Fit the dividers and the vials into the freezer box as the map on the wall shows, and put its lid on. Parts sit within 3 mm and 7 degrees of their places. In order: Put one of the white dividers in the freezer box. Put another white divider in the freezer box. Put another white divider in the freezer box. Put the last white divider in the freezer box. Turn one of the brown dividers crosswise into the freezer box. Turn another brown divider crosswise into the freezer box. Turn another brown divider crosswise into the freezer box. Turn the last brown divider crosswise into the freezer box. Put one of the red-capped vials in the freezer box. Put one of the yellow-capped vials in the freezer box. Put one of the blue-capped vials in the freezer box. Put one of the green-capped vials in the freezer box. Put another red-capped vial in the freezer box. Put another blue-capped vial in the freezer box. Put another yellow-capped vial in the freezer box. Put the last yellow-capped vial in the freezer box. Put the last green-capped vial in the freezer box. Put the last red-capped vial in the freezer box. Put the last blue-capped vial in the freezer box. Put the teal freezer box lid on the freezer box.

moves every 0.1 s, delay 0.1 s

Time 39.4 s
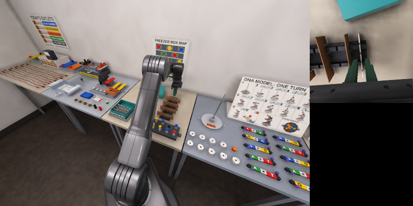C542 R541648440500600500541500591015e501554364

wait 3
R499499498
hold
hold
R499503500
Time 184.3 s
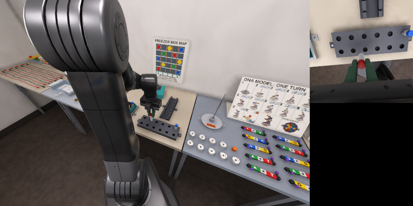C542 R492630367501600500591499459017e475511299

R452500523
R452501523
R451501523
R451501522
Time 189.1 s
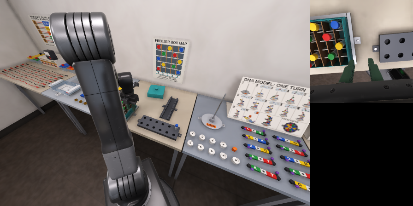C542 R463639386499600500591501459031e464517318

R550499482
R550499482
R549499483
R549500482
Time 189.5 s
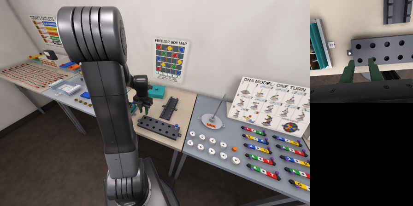C542 R485639378499600500591501459031e472515314

R549500482
R549499482
R550499483
R550500483
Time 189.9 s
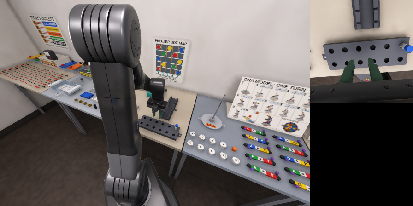C542 R506639370499600500591501459031e479514311

R549501483
R548502483
R541505486
R531509490
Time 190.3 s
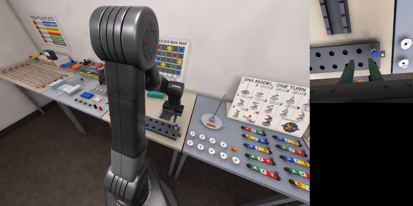C542 R527639363499600500591501459031e487515311

R518510494
R507509498
R501506499
R499503500
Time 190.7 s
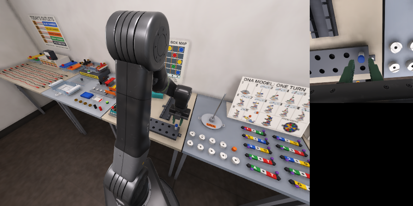C542 R534644361500600500591500459031e492516314

hold
hold
hold
R499505499
R499511499
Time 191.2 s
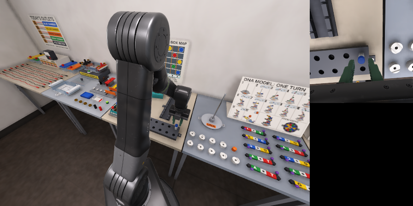C542 R534644361500600500591500459031e492517315

R500513500
R500512500
R499507499
hold
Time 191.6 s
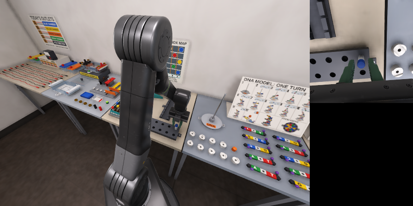C542 R534649361500600500591500459031e494519319

hold
R499499499500500500483
hold
hold
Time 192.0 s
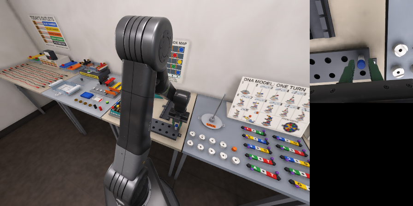C542 R534650361500600500591500459029e495519319

hold
R499499500
R499493500
R500485500
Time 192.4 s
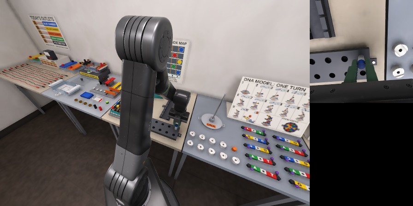C542 R534650361500600500591500459017e495519319

R499475499
R497466500
R485464504
R471469509
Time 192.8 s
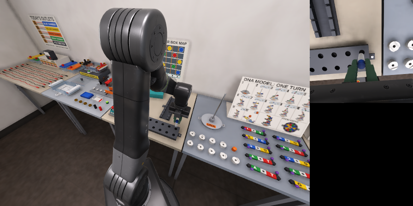C542 R533638361500600500591500459017e490515312

R459480512
R453491514
R450497515500500500500
R450499516
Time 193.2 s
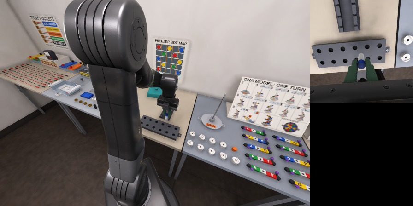C542 R515630367500600500591500459017e482513304

R450500516
R450501515
R450501515
R450500516
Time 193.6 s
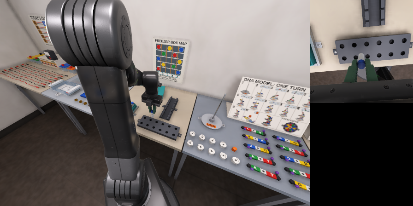C542 R493630374501600500591499459017e476512304

R450500516
R450501516
R451501516
R451501516
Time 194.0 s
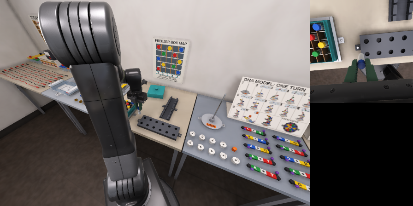C542 R471630381501600500591499459017e470513308

R451501516
R454503515
R463506511
R474508508
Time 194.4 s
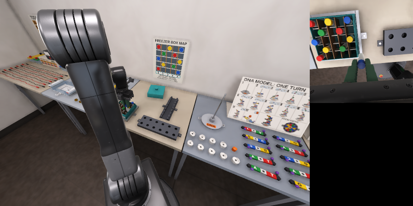C542 R451631387501600500591499459017e463516314

R487509504
R497508501
R501504499
R501501499
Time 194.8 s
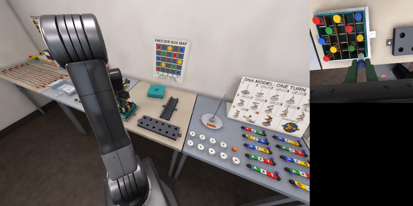C542 R446635389501600500591499459017e459518318

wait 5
R501499499
hold
hold
hold
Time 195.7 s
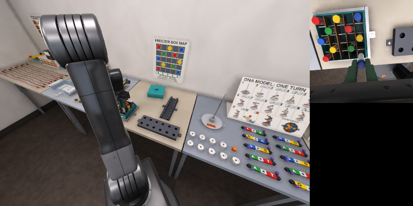C542 R446635389500600500591500459017e459518318

R500507498
R500515498
R500522498
R500525499
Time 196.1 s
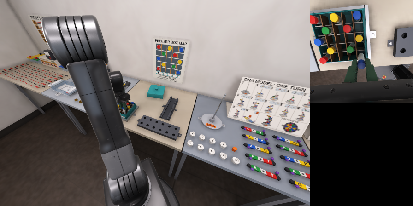C542 R446640389500600500591500459017e459519320

R500521500
R501514499
R501506499
hold
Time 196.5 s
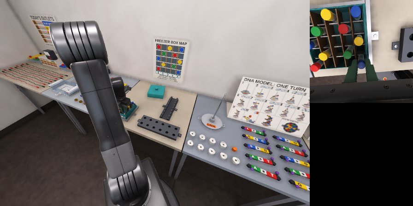C542 R446648389500600500591500459017e456521326

R500500499
hold
R500500499500500500514
hold
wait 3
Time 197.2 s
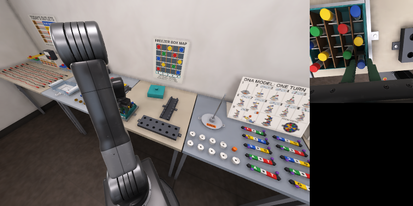C542 R446648389500600500591500459025e456522326

hold
R500497499
R500489500
R502480502
